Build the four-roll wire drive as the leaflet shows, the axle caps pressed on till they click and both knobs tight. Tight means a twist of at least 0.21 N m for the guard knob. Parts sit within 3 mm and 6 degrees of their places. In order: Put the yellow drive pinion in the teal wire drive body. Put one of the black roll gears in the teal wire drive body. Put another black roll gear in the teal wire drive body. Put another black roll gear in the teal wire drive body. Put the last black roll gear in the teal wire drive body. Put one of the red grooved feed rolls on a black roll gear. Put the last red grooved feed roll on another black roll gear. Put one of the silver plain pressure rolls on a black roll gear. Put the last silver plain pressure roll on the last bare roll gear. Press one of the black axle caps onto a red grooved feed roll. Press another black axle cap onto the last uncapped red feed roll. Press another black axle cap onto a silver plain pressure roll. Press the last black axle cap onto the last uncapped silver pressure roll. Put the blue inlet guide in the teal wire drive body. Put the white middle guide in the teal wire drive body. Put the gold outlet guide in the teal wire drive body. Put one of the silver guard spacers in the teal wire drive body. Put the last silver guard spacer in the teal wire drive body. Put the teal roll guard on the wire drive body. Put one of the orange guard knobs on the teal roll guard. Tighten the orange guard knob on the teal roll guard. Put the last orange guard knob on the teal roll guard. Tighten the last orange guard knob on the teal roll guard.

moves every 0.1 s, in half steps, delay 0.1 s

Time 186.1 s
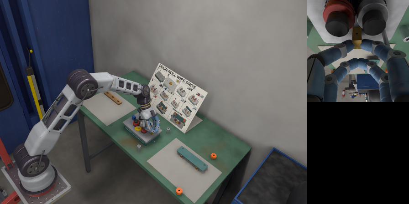C540 R525765497536587466570499571008t518487645i518511646m482505645r482496645e438665467

hold
Rt500515493i500477489m500478488r500522488
Rt501500500i500499500m500499500r500501500
Rt500499500i500501500m500501500r500499500
hold
Rt500500499m500500499r500500499
Rt500499499i500500499m500500499r500500499
Rt500498500i500501500m500501500r500499500
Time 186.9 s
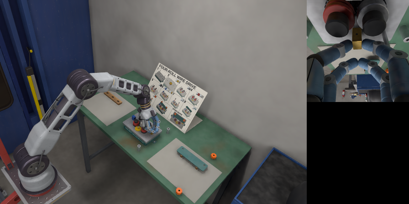C540 R525765497536587466570499571013t518485645i518514646m482507645r482493646e438666467

Rm500501500r500499500
Ri500501500
Rt500501500
R500498500m500501500
Ri500501500m500506500r500495500
R500498500t500500501m500507501r500492501
Rt500500501r500493501
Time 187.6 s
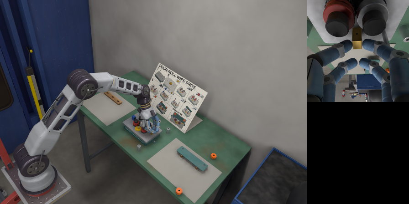C540 R525765497536587466570499571015t518484645i518515646m482511645r482490646e438665467

hold
hold
R500478500502502501500t500496500i500504500m500505500r500495500
R503454502503504502500t500493500i500508500m500508500r500492500
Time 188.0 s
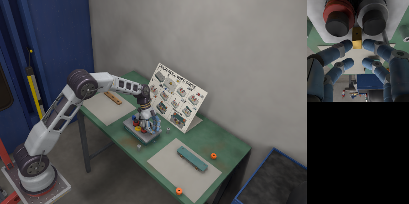C540 R525765497536587466570499571016t518484646i518516646m482515646r482485646e438665467

R513424506506506506500t500492500i500509500m500509500r500491500
R527412510510512511500
R552420520518524517500i500505501
R574454529528532523500
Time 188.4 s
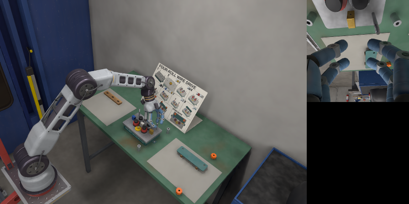C540 R529749498529590469575499566032t518476646i518524646m482524646r482476647e438664465

R585500534533538526500
R585532532537540524500t500499500
R576574531535536520500i500499500
R564594523529528514500
